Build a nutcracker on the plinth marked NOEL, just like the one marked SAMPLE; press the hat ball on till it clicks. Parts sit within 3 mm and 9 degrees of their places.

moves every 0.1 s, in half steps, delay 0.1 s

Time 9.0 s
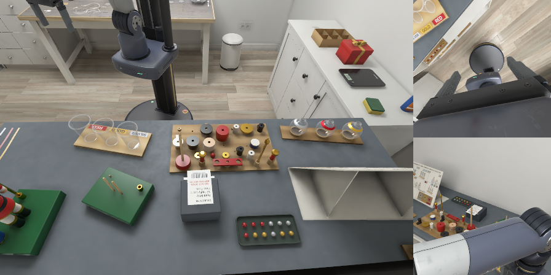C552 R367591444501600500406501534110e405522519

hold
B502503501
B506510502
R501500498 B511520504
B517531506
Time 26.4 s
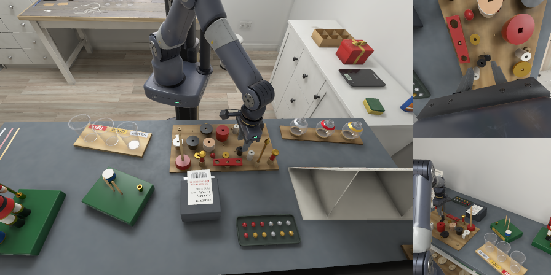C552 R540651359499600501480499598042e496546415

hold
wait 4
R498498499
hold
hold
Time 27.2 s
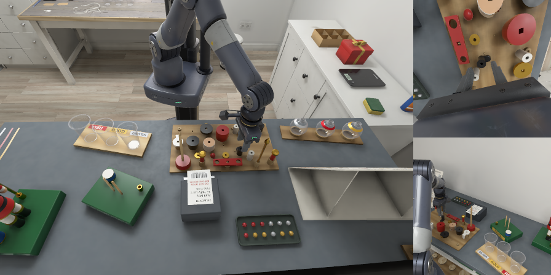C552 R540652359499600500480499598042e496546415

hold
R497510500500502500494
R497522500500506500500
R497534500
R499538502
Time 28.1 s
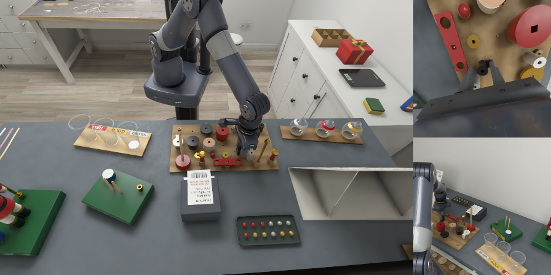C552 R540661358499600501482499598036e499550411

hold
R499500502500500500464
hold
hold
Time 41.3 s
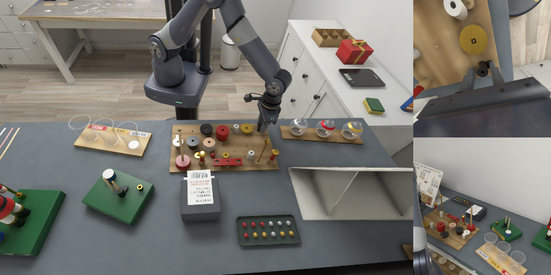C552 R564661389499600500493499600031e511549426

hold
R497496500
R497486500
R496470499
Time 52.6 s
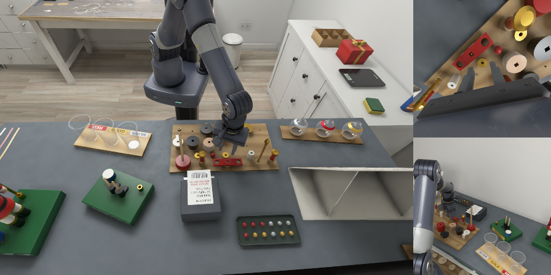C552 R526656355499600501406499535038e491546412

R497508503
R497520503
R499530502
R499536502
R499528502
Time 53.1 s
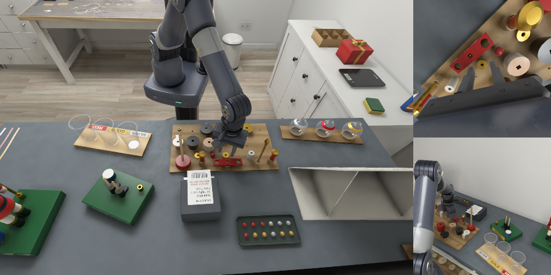C552 R526660355499600501406499535038e492547410

R499516502
R499506502
hold
hold
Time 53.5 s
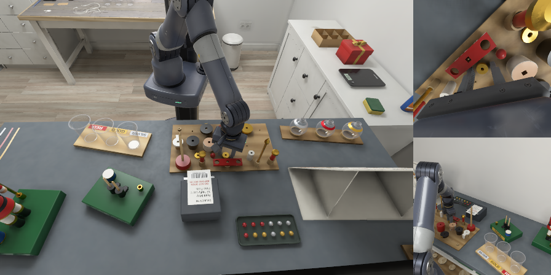C552 R526665355499600501406499535038e493549408

hold
R499498502498500499463
hold
hold
hold
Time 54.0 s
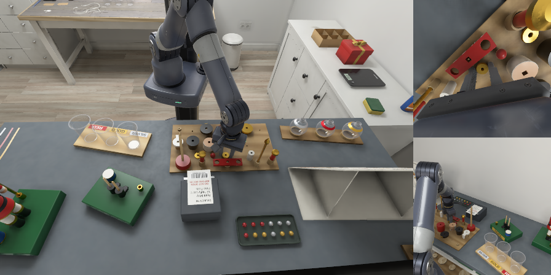C552 R526665355500600500406500535026e493549409

hold
hold
R499492502
R499480502
R494460500
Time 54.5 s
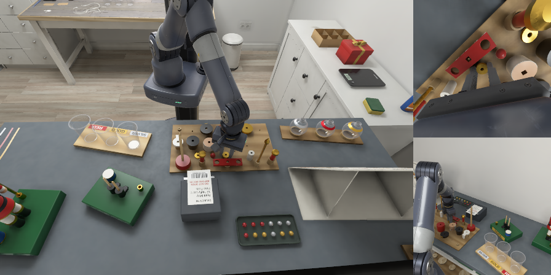C552 R526664355500600500406500535025e492549409

R488436498500496500500
R478418492500492500500
R460412485502488501500
R449412480502484501500
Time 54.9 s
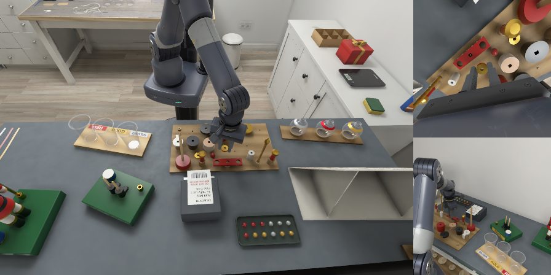C552 R522649354500600500405500531025e488543413

R444416479500484500500
R440414475500482500500
R437418473500480500500
R432426472502478501500
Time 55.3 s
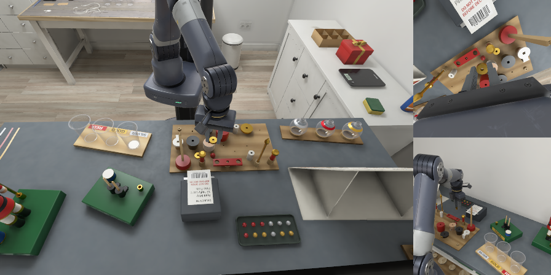C552 R510631348500600500402500517025e479537418

R427436472502476501500
R419444469500474500500
R412454465499472502500
R409470462499472502500
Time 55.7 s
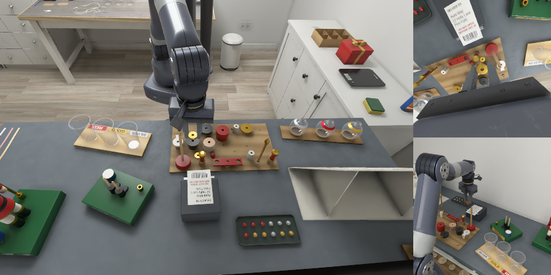C552 R493617341501600501400501498025e472535420

R404484461500470500500
R404498461500468500500
R403508460499468502500
R406516463499470502500
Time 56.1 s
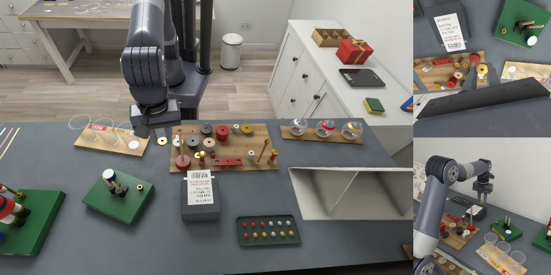C552 R473615332501600501403501475025e465537415

R406522463499470502500
R409528462499472502500
R410534464499472502500
R419532469500474500500
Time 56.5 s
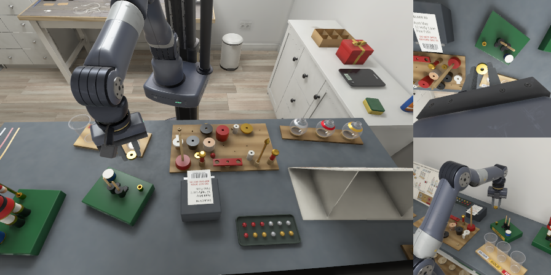C552 R450621323500600500412500452025e455544405

R431528473500478500500
R444524479499482502500
R458520485499486502500
R469514490499490502500
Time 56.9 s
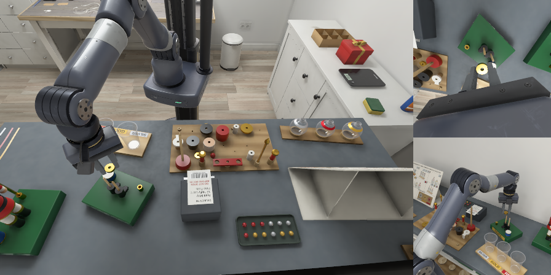C552 R438627318500600500420500440025e450549400

R480508493500494500500
R487504497500496500500
R493502499
R497500500
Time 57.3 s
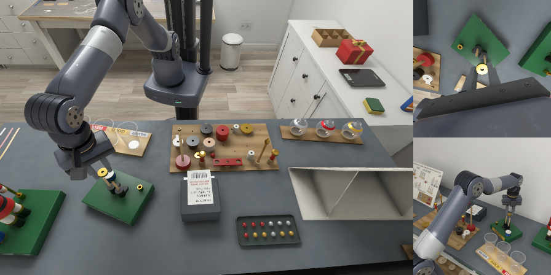C552 R434629316500600500422500437025e448552397

hold
hold
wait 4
R502498504
hold
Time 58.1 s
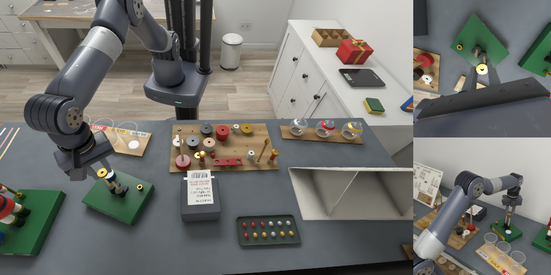C552 R434629316500600500422500437025e448552397

hold
hold
R492506501
R488514498
R490520499
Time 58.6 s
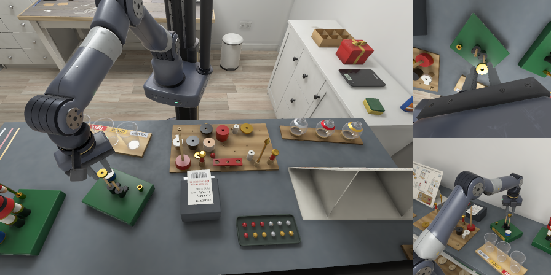C552 R433631315500600500422500437025e447553397

R494522500
R497524500
R499526502
R499536502
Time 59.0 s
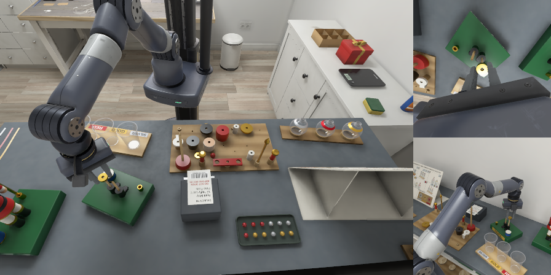C552 R432636315500600500422500437025e447554396

R500548503
R500550503
R499544502
R497530503
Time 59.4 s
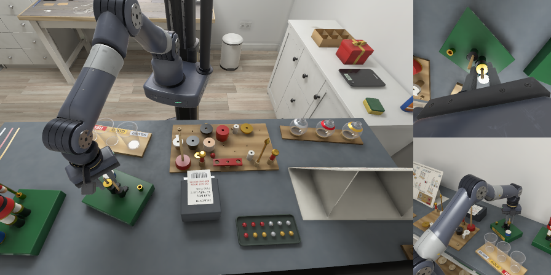C552 R432646315500600500422500437025e446557393

R499518504
hold
R499502502
hold
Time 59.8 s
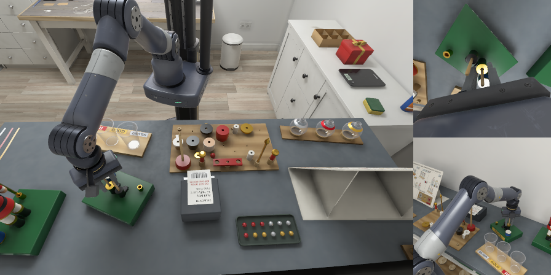C552 R432649315500600500422500437025e446558392

hold
R499500502500500500513
hold
hold
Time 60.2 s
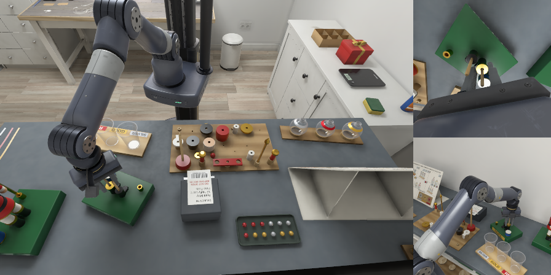C552 R432650315500600500422500437032e446558392

hold
R500490503
R500478503
R500456503
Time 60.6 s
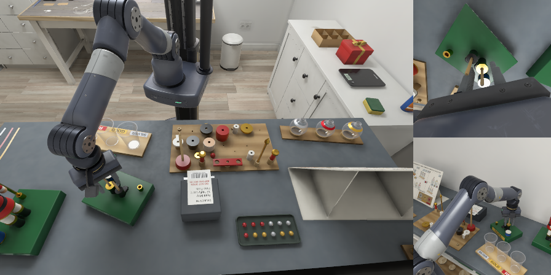C552 R432648315500600500422500437038e446558393

R502430504
R515414510499504502500
R534412521497512500500
R554418532496518499500
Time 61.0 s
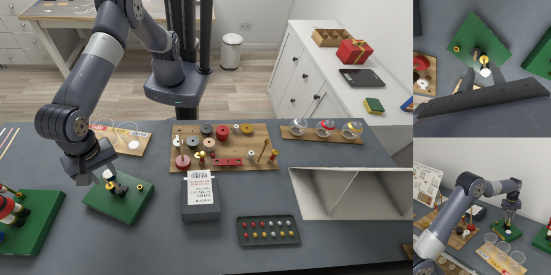C552 R435633316500600499421499439038e447553396

R567426541496522499500
R576438546496526499500
R581454550496528499500
R585466554496528499500
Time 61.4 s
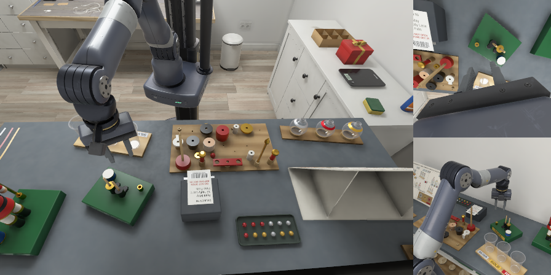C552 R450619325500600496411498454038e454541408

R587478555496528499500
R591488556494530498500
R591496553495530496500
R593500555495532496500
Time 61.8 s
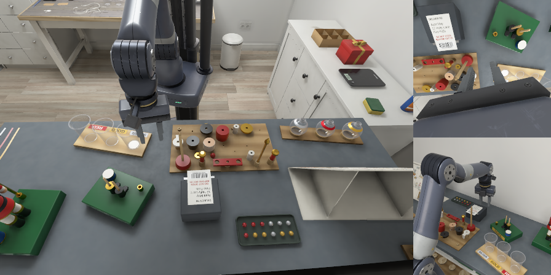C552 R470615337499600492403497475038e462533421

R590502555495532496500
R590506555494530495500
R587516552494528495500
R569538542495524496500
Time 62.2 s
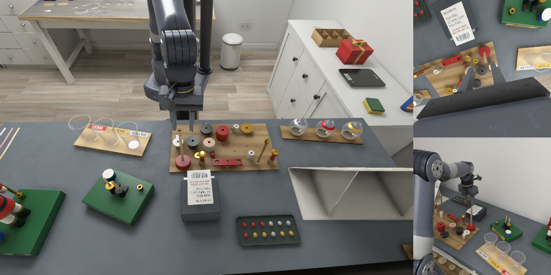C552 R490616348499599488400498499038e468529431

R542572528498516496500
R520596514
R506604505
R499594502500500500500
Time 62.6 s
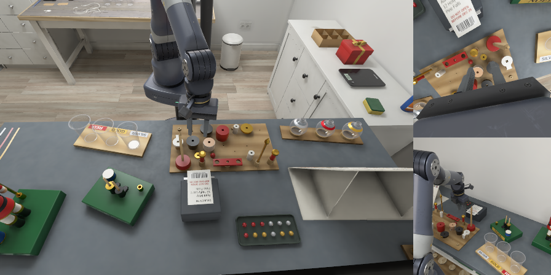C552 R499633353499599487400500509038e472530430

R497586500
R499566502
R497550503498500499500
R497538503
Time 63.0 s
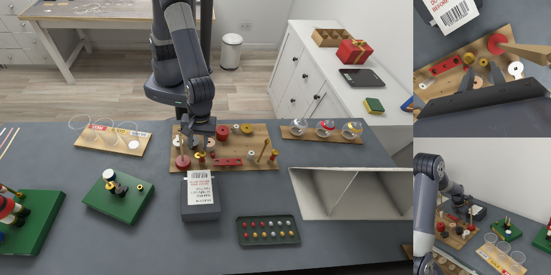C552 R499652353499599487400500509038e476536419

R497524500
R499514502
R499508502
hold
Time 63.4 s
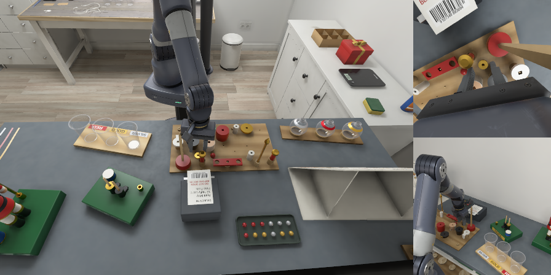C552 R499656353499599487400500509038e477537417

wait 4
R497500500
hold
hold
hold
R499508502
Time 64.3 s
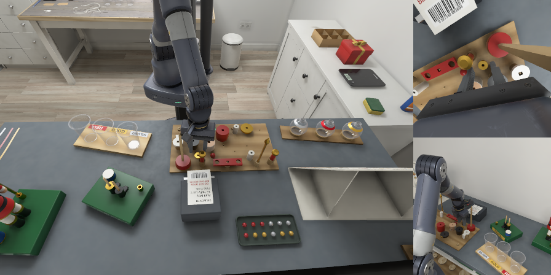C552 R499656353499599487400500509038e477538417

R499520502
R499530502
R497534503
R497528503
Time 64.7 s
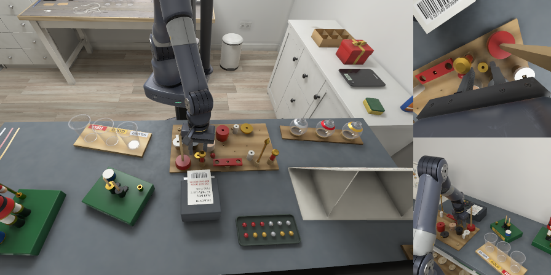C552 R499661353499599487400500509038e478539414

R499518502
hold
hold
hold
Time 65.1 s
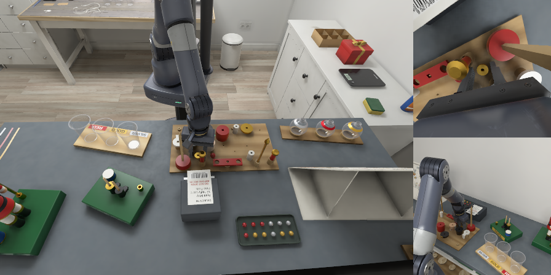C552 R499665353499599487400500509038e479541412

R497500500500500500462
hold
hold
hold
hold
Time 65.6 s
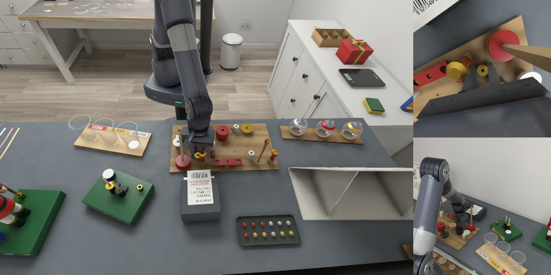C552 R498665353499599487400500509025e479542411

hold
R499490502
R499478502
R496456505
R489430509500496500500
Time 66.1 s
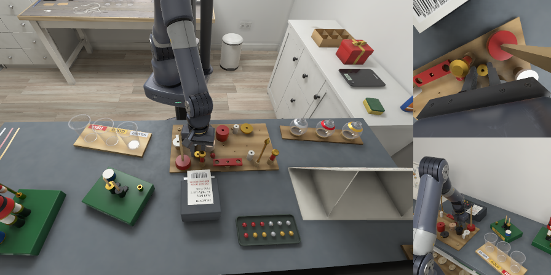C552 R498662353499599487400500509025e479541413

R476412516500492500500
R462408526500488500500
R452408532502484501500
R445412534502482501500
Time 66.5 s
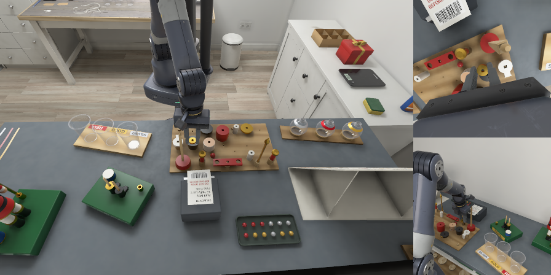C552 R492643357500599486400500502025e472532425

R437418528503480500500
R426422516503474500500
R419438494502470501500
R411460472502468501500
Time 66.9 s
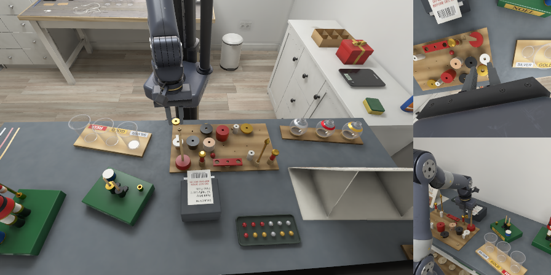C552 R478625362503599487401501483025e464525441

R413484451502468501500
R422500431500470500500
R431508418499472502500
R437512410499476502500
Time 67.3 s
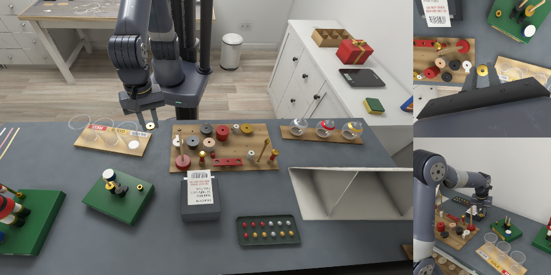C552 R460622350506599489408501461025e459527435

R445514407497478500500
R448518406497478500500
R454516414499482502500
R462514421500484500500
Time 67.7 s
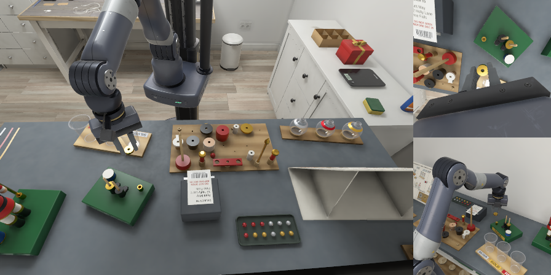C552 R448625329508599490416501445025e454536416

R472512437498488499500
R480510452497490500500
R484506466497494500500
R488502477497496500500
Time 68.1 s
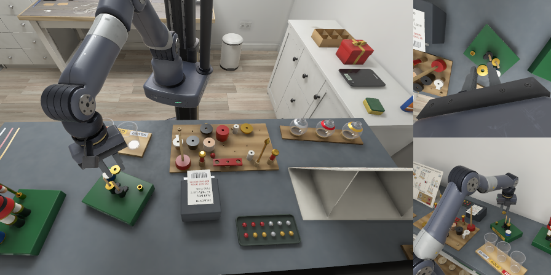C552 R443628316509599490422501438025e450546403

R493500486
R497498495
R498500499500500500500
hold
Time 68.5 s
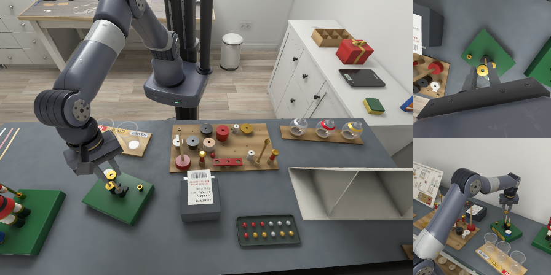C552 R441628313509599489422500437025e449549400

hold
hold
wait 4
R496506499
R491514495
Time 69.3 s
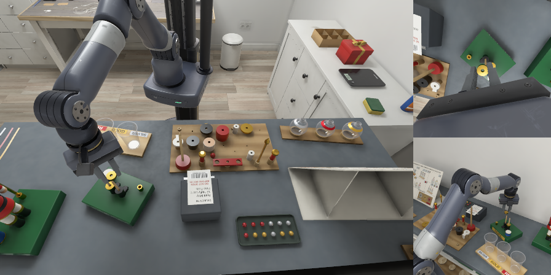C552 R441629313509599489422500437025e449549400

R491520495
R496520499
R497522503
R499524504
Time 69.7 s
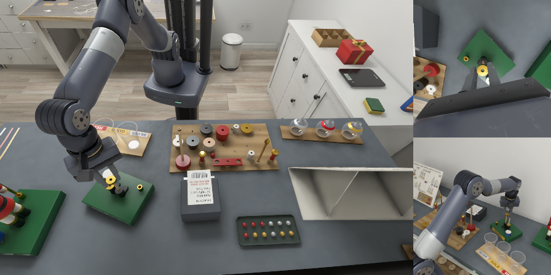C552 R440634311509599490422501437025e448551398

R499536502
R499550502
R499552502
R499544504
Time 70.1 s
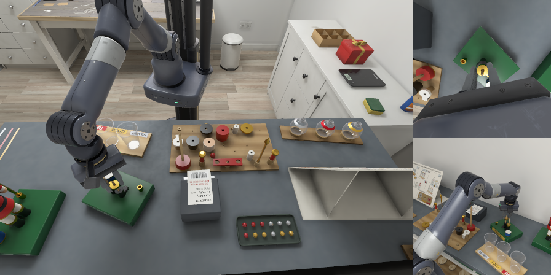C552 R440643311509599490422501437025e447553396

R499532504
R500518503
R500508503
hold
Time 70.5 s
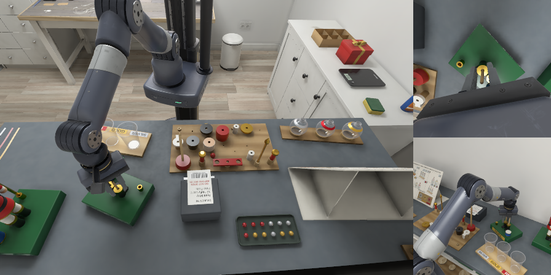C552 R440649312509599489422500437025e447556394

hold
R499498502500500500510
hold
hold
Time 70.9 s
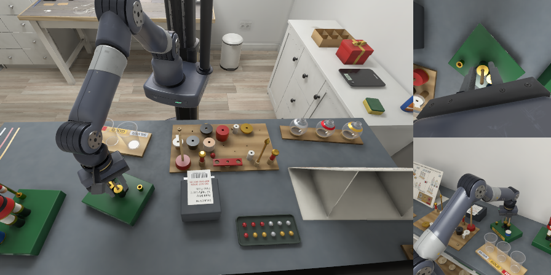C552 R440649311509599490422500437035e447556394

R500498503
R500496503
R499486502
R499470502
R499444502
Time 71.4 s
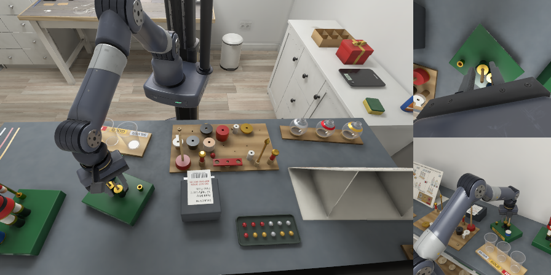C552 R440647312509599489422500437035e447555394

R502420504
R512410507
R529418512
R559446523497498497500
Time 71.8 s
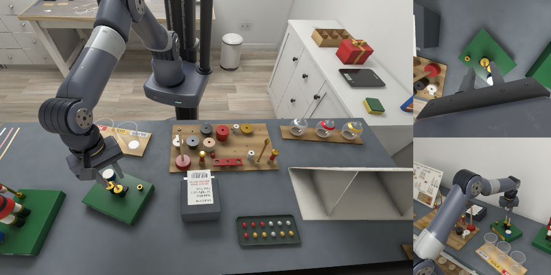C552 R443629313509599489422500437035e450549400

R587476534495498496500
R600496540497500495500
R601504541497500495500
R597508540495500496500
